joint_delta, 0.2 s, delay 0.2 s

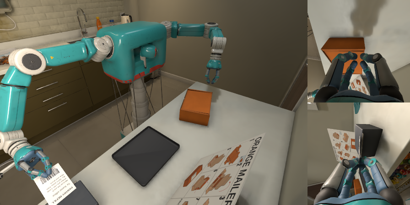R joints 43 100 -119 69 -108 -71 81, 340 -727 905, 95 18 -27, -32 66 -68, 0, tips 0 -6 124, 6 0 122, 0 6 123, -6 0 123. L joints 78 53 -71 100 -89 69 127, 498 144 936, 12 -30 -95, 42 88 -22, 14, tips 0 14 123, 14 0 123, 0 -14 123, -14 0 123. Torso joints 424. Base. Camera 795 -690 1377, -55 60 -58, 75 66 -3

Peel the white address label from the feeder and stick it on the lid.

R493527498523491487496500t500516490i481499487m500480486r522500484 L500500500501500500500499t500500500i500500500m500500500r500500500 B500500500
